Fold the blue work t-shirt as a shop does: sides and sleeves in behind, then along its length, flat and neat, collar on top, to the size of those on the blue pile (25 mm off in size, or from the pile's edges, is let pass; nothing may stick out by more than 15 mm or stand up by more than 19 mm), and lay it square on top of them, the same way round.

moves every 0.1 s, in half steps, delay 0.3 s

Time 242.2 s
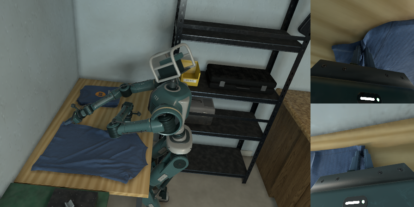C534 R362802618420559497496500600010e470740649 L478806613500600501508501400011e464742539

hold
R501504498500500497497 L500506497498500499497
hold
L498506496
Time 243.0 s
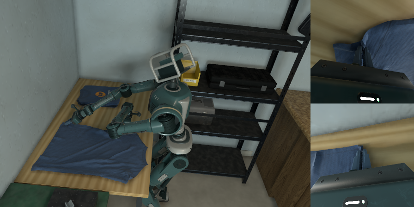C534 R362802618420560497496500600005e470740648 L478806612500600501508501400006e464742538

R500504500
hold
hold
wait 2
R500502500 L501502498
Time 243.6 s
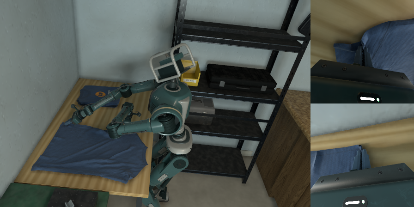C534 R362802617420560497496500600003e470740648 L478806612499600500507500400004e464742539

R500500500 L504496501501500498500
R500494503 L507490504504500498500
R499490504 L510482506506502500500
R498490506 L518482510509504502500
R499492507 L524486515511504502500
R498494509 L530490518513506500500
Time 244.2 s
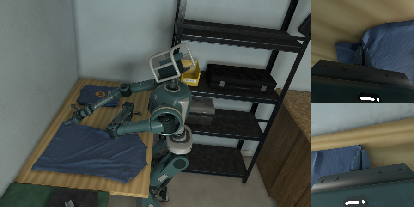C534 R362801618420560497496500600003e469739649 L480804613500600503507503400004e464742538

R497496510 L531494522514506499500
R497498513500500503500 L532498525516506500500
R498500514 L530498526516506500500
R500500516 L529498528516508500500
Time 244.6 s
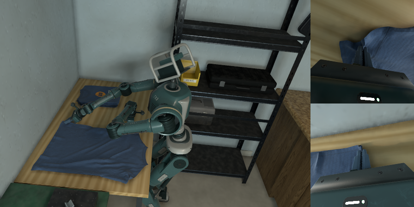C534 R362799620420560497496500600003e469738651 L486801617500599513503513401004e464743538

R498500517500502500500 L526500531518508500500
R497500519 L524502534520506498500
R499500520500502500500 L518500537520504498500
R500500524 L516500540521504500500
